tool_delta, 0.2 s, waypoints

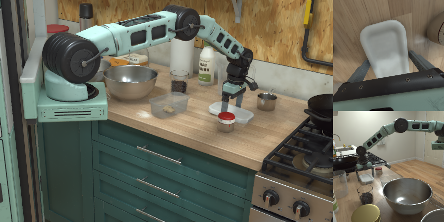R 275 666 1590, -5 100 3, -58 0 -82, 110. Camera 684, 1 39 92, 100 -4 0

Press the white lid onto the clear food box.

R500501502500500500501
